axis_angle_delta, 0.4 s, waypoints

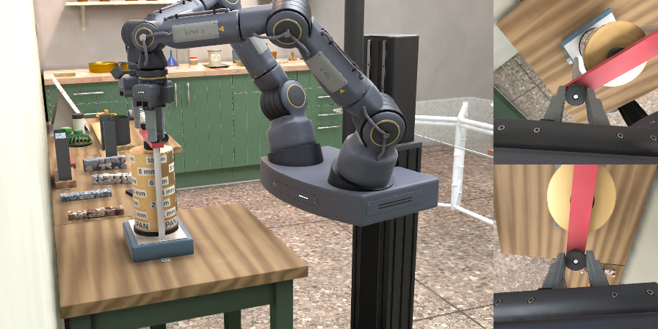R 503 -185 307, 0 0 -100, 100 -1 0, 29. L 535 -31 306, 0 0 -100, -77 -64 0, 28. Base. Camera 1042 1254 589, -49 -84 -25, -86 51 -2

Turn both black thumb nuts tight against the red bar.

right position: 0.0 0.0 0.0; rotation: 0.00 0.00 -1.00 52.0; gripper: 2.1
left position: 0.0 0.0 0.0; rotation: 0.00 0.01 -1.00 51.9; gripper: 2.0
